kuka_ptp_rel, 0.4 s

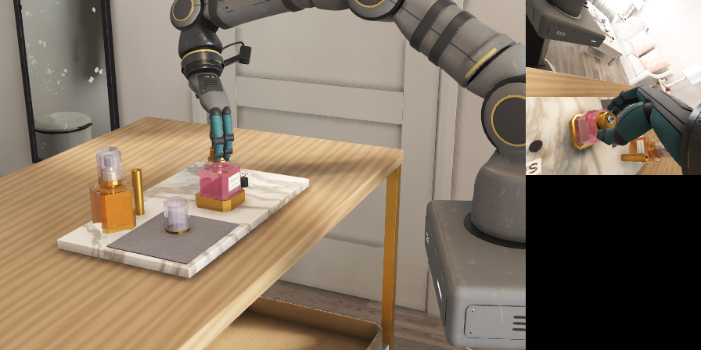R joints 33 50 13 57 18 99 -132, 487 -140 925, 0 0 -100, -31 95 0, 37, tips 12 15 104, 20 64 105, 6 64 105. Torso joints 504. Camera 303 1022 1298, 9 -94 -33, -100 -9 -2

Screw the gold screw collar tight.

PTP_REL {A1 0.05, A2 0.02, A3 -0.03, A4 0.04, A5 0.17, A6 -0.09, A7 0.41}
GRIP(29.3)
SET_thumb({thumb_x -0.1, thumb_y 6.8, thumb_z 0.0})
SET_index({index_x 0.0, index_y -5.1, index_z 0.0})
SET_middle({middle_x 0.0, middle_y -6.1, middle_z 0.0})
